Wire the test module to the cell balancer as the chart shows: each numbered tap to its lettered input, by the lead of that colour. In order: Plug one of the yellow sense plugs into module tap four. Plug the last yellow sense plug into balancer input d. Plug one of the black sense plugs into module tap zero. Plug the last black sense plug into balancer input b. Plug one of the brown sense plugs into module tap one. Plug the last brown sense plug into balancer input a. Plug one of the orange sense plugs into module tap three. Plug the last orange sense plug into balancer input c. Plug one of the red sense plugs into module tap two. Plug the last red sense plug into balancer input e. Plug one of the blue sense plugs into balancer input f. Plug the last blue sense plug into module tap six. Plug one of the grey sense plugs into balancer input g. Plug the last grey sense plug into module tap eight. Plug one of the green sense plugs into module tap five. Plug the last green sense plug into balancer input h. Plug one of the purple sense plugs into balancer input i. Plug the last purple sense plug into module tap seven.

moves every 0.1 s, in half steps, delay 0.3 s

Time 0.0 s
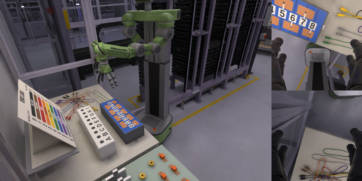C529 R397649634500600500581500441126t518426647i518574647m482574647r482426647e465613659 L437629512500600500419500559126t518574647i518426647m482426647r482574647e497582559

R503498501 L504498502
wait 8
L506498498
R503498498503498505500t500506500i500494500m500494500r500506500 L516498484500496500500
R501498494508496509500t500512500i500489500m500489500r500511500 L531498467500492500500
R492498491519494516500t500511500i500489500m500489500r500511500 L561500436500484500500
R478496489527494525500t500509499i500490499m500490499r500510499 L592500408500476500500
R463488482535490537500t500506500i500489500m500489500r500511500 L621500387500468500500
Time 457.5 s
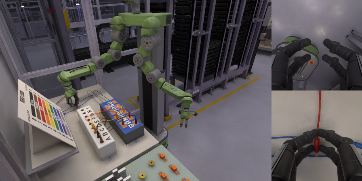C529 R360681523513599492449500414000t518497647i518508648m482511646r482488646e410610578 L585728503501600499466500406024t518520646i518480647m482480647r482520647e526632541

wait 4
R507498503500494500500
R512498504500484500500
R524498503500470500500
R534500503500458500500
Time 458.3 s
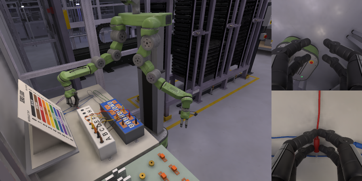C529 R360682523513599492449500414000t518497647i518508648m482511646r482488646e410610578 L585728503501600499466500406024t518520646i518480647m482480647r482520647e526632541

R543500502500448500500
R546500500500442500500
R546498500500438500500
R546500500500436500500
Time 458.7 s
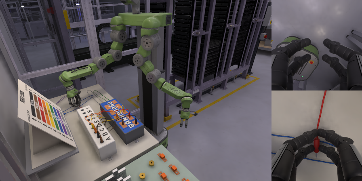C529 R367681524514599496476500403000t518497647i518508648m482511646r482488646e414612579 L585728503501600499466500406024t518520646i518480647m482480647r482520647e526632541

R543500499502436499500
R542500498502436499500
R539498497500436500500
R538500498499438498500
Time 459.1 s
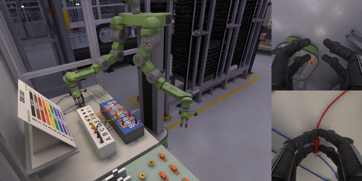C529 R375682523514599502516500401000t518497647i518508648m482511646r482488646e418614579 L585728503501600499466500406024t518520646i518480647m482480647r482520647e526632541

R528504498501446497500
R518510497502458499500
R510520500500474500500
R504524502
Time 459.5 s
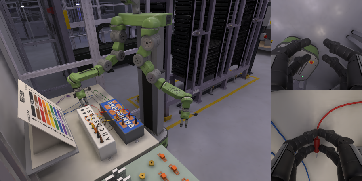C529 R383682523512599508557500418000t518497647i518508648m482511646r482488646e423616578 L585728503501600500466500406024t518520646i518480647m482480647r482520647e526632541

R501518502
Re499510498 Le500498500
hold
hold
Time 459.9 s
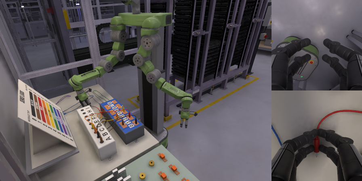C529 R384686522511599510570500428000t518497647i518508648m482511646r482488646e424619577 L585728503501600500466500406024t518520646i518480647m482480647r482520647e526632541

hold
Rt500506496i500489494m500491496r500509496
Rt500493499i500502498m500501499r500500499
Rt500484499i500511499m500509500r500493500
Rt500484500i500513500m500510501r500492501
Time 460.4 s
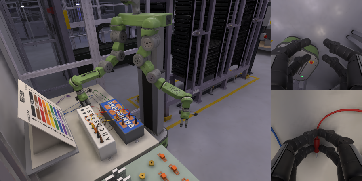C529 R384686522511599510569500428000t518497647i518508648m482511646r482488646e424620577 L585728503501600499466500406024t518520646i518480647m482480647r482520647e526632541

Rm500509501r500492501
hold
hold
hold
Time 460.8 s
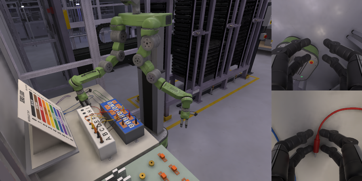C529 R384686522511599510569500428016t518484647i518515646m482517646r482483646e424620577 L585728503501600499466500406024t518520646i518480647m482480647r482520647e526632541

hold
R499498503t500504500i500497500m500498500r500502500
R499492503499504498500t500503499i500497499m500498499r500502499
R501480502497510495500t500506498i500492498m500492498r500508498
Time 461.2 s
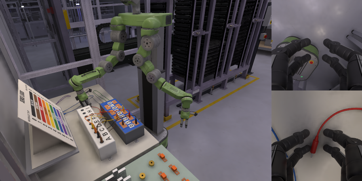C529 R384686522511599510569500428025t518479647i518521647m482521647r482479647e424620577 L585728503501600499466500406024t518520646i518480647m482480647r482520647e526632541

R502464503493522490500t500509497i500487496m500486496r500514496
R505454507490534485500t500500501i500500501m500500501r500500501
R507446507485544481500t500499501i500501501m500501501r500498501
R507444507480550482500t500496502i500506502m500505502r500495502
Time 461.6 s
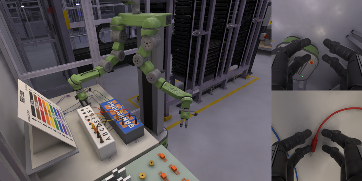C529 R385682522515599507563496423011t518486645i518513645m482514645r482486645e424618578 L585728502501600500466500406024t518520646i518480647m482480647r482520647e526632541

R505454504480548482500
R503470501483542485500
R499488498488530489500
R499502498491516494500
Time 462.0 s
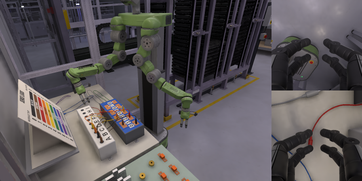C529 R386673523524596490538481409015t518484646i518515646m482516646r482484646e424615584 L585728503501600499466500406024t518520646i518480647m482480647r482520647e526632541

R500504500496506498500
hold
hold
R501500502500500500500
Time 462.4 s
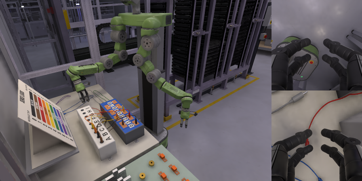C529 R386671521528593477519472406017t518484647i518516646m482516646r482484646e425616588 L585728503501600499466500406024t518520646i518480647m482480647r482520647e526632541

hold
B502508500
B505518500
B506525500
B505520500
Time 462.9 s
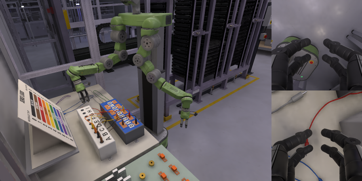C529 R386671521528593477519472406017t518484647i518516646m482516646r482484646e425616589 L585728503501600499466500406024t518520646i518480647m482480647r482520647e526632541

hold
R500498507
hold
hold
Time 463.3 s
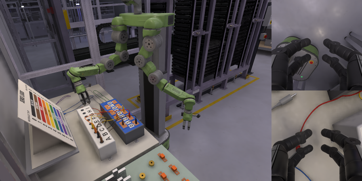C529 R391671513527594478519472406017t518484647i518516646m482516646r482484646e429616581 L589729494500600500466500406024t518520646i518480647m482480647r482520647e530632533

hold
hold
hold
hold
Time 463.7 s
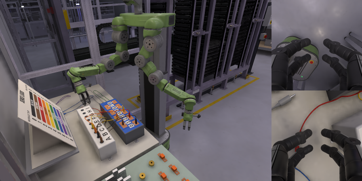C529 R389671515528593477518471406017t518484647i518516646m482516646r482484646e429616582 L588728496501600499466499406024t518520646i518480647m482480647r482520647e530632534

hold
hold
R499498503499506498500
R503498498501514497500
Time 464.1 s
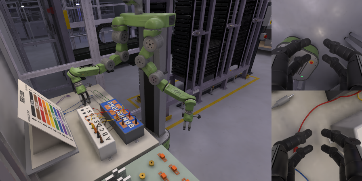C529 R390671513527593478519472406017t518484647i518516646m482516646r482484646e429616581 L589728495501600500466500406024t518520646i518480647m482480647r482520647e530632533

R506498491502528496500
R508498487503542493500
R508498487502554492500
R507498485500560490500
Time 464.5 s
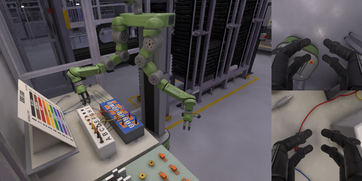C529 R390671514527593476512472405017t518484647i518516646m482516646r482484646e430616582 L588728495501600499466500406024t518520646i518480647m482480647r482520647e530632533

R507496485499564488500
R505496487496564488500
R504498488496564488500
R500498490495562489500
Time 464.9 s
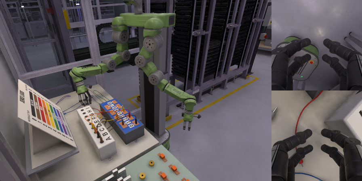C529 R392671510522592467472474407017t518484647i518516646m482516646r482484646e433617585 L589728495501600499466500406024t518520646i518480647m482480647r482520647e530632533

R500498493492562488500
R499498496490562490500
R499498498490562490500
R500498500489562491500
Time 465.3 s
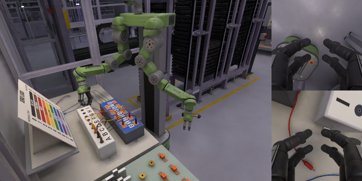C529 R392670507514590458436476427017t518484647i518517646m482516646r482484646e437618588 L589728495501600499466500406024t518520646i518480647m482480647r482520647e530632533

R498498504486562490500
R498498508484562491500
R498498511483562493500
R497500514481560496500
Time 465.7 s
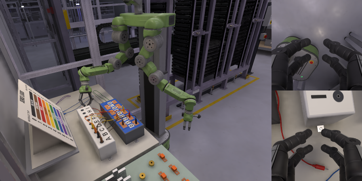C529 R391670506497586448407479469017t518484647i518517646m482516646r482484646e446621595 L589728495501600499466500406024t518520646i518480647m482480647r482520647e530632533

R495502518479560498500
R497504524474558498500
R496508529471558500500
R496512537469556504500
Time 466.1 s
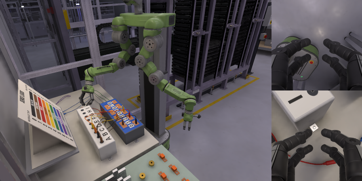C529 R390670507480580444402482509017t518484647i518517646m482516646r482484646e452622602 L589728495501600499466500406024t518520646i518480647m482480647r482520647e530632533

R495516542465550509500
R494520548463544513500
R493524546464534515500
R493524539467524516500
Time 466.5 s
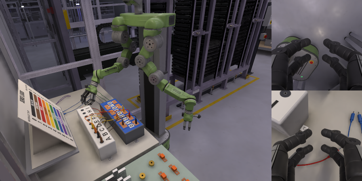C529 R388671513456569442415488551017t518484647i518517646m482516646r482484646e460624612 L589728495501600499466500406024t518520646i518480647m482480647r482520647e530632533

R494520526475514513500
R494514516484508509500
R496510508
hold
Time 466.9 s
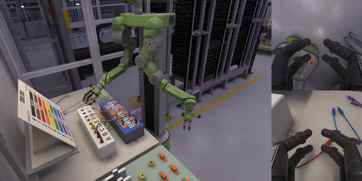C529 R386675522435547441432498573017t518484647i518517646m482516646r482484646e468630624 L589728495501600499466500406024t518520646i518480647m482480647r482520647e530632533

hold
hold
hold
hold
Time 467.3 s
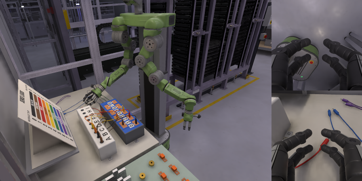C529 R386676524432542440434500575017t518484647i518517646m482516646r482484646e468632624 L589728495501600499466500406024t518520646i518480647m482480647r482520647e530632533

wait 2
R491494494
R478488489500502500500
R453478484500510500500
R427470485498518501500
R403470501500530500500
R391472522500540500500
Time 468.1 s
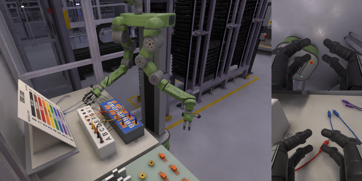C529 R384675523432542441434500575017t518484647i518517646m482516646r482484646e467632623 L589728495501600499466500406024t518520646i518480647m482480647r482520647e530632533

R386476540500542500500
R387484551500542500500
R388492560500538500500
R389498564500534500500
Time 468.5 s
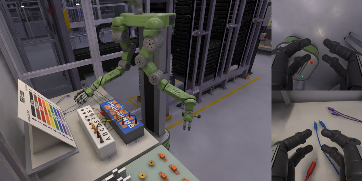C529 R365669523422542454450500586017t518484647i518517646m482516646r482484646e461634612 L589728495501600499466500406024t518520646i518480647m482480647r482520647e530632533

R392502572500524500500
R398504578500514500500
R415504578
R436502573
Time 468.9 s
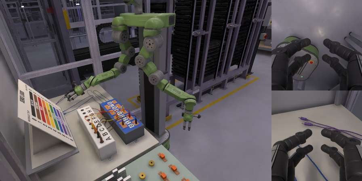C529 R341667535412542476474500597017t518484647i518517646m482516646r482484646e451634603 L589728495501600499466500406024t518520646i518480647m482480647r482520647e530632533

R460502559
R481502540
R494500519
hold
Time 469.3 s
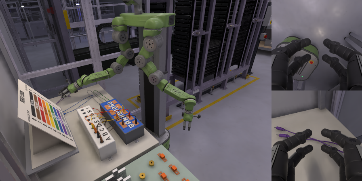C529 R323668550411542481480500598017t518484647i518517646m482516646r482484646e444633601 L588728495501600499466500406024t518520646i518480647m482480647r482520647e530632533

R501498502500502500500
hold
hold
hold
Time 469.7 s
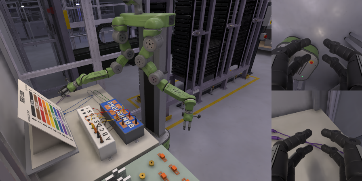C529 R320668555411542482480500598017t518484647i518517646m482516646r482484646e444633602 L589728495501600499466500406024t518520646i518480647m482480647r482520647e530632533

hold
hold
R502498499
hold
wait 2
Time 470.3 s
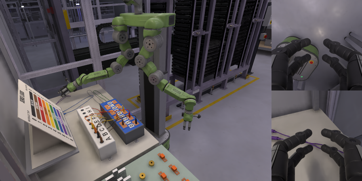C529 R320668555411542482481500598017t518484647i518517646m482516646r482484646e444633602 L589728495501600499466500406024t518520646i518480647m482480647r482520647e530632533

B499503500
B496511500
B492522500
B488533500
B485544500
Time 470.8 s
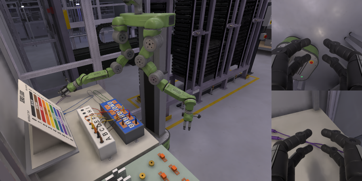C529 R321669555411542482481500598017t518484647i518517646m482516646r482484646e444633602 L589728495501600499466500406024t518520646i518480647m482480647r482520647e530632533

B482552500
B480558500
B479562499
B478563499
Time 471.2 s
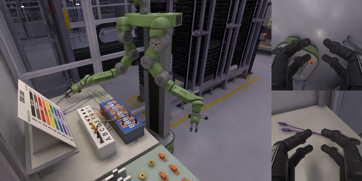C529 R337668546411542482481500598017t518484647i518517646m482516646r482484646e461633592 L606728486501600499466500406024t518520646i518480647m482480647r482520647e548632524

B479561500
B480557500
B482552500
R498502504 B485544500
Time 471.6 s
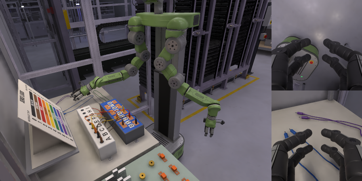C529 R358668534411542483481500598017t518484647i518517646m482516646r482484646e479633582 L627728474501600500465500406024t518520646i518480647m482480647r482520647e565632514

B488534500
B492522499
B496511500
hold
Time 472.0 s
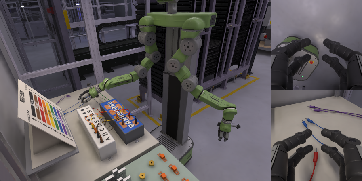C529 R380668523411542483481500598017t518484647i518517646m482516646r482484646e502633570 L648729462500600500465500406024t518520646i518480647m482480647r482520647e589632501

hold
hold
hold
hold
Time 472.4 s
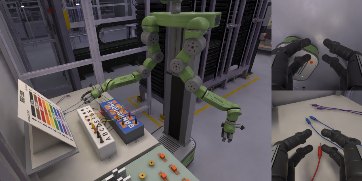C529 R382668522411542483481500598017t518484647i518517646m482516646r482484646e505633568 L650728462500600499466500406024t518520646i518480647m482480647r482520647e591632500

hold
hold
hold
R498516504e497492499 Le503490498
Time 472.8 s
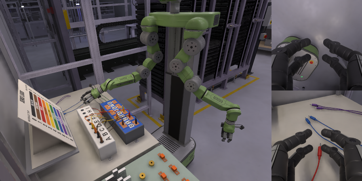C529 R381668522411542483481500598017t518484647i518517646m482516646r482484646e505633568 L650728461501600499465500406024t518520646i518480647m482480647r482520647e591632500

R498530504e494496499
R499538506500498500500e494504499
R501536504
R499520503
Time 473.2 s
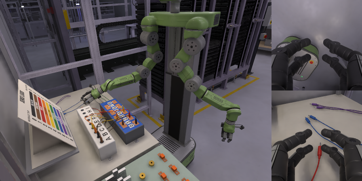C529 R381670522411542483481500598017t518484647i518517646m482516646r482484646e505633568 L650728461501600499465500406024t518520646i518480647m482480647r482520647e591631500

hold
hold
hold
hold
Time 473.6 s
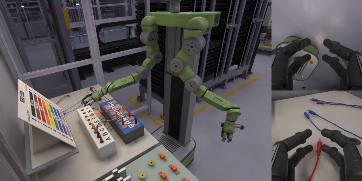C529 R381676522411542482480500598017t518484647i518517646m482516646r482484646e504634568 L650728461501600499465500406024t518520646i518480647m482480647r482520647e592631500

R501508504
R501520504
R499530506
R499530506
R501528504
R501516502
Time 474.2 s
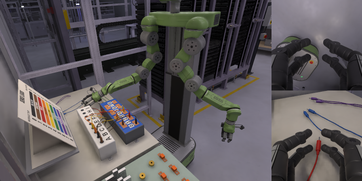C529 R381678523411542482480500598017t518484647i518517646m482516646r482484646e504634568 L650728461501600499465500406024t518520646i518480647m482480647r482520647e592631500

R501508502
hold
hold
Rt500503499i500498500m500498500r500502500
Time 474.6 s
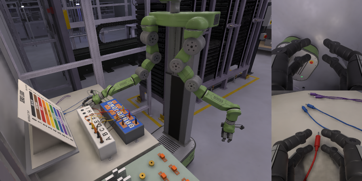C529 R381684523411542482480500598017t518484647i518517646m482516646r482484646e503636568 L650728461501600499465500406024t518520646i518480647m482480647r482520647e592631500

Rt500506499i500496500m500496500r500504500
Rt500505500i500496500
Rt500504500i500496500m500495500r500505500
Rt500504500i500495500m500495500r500505500
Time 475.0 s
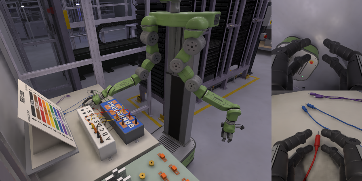C529 R381684523411542482480500598013t518487646i518515646m482515646r482485646e503636568 L650728461501600499465500406024t518520646i518480647m482480647r482520647e592631500

Rt500504500m500495500
Rt500504500i500495500m500494500r500505500
Rt500504500i500495500m500494499r500505500
Ri500495500m500499499r500500499
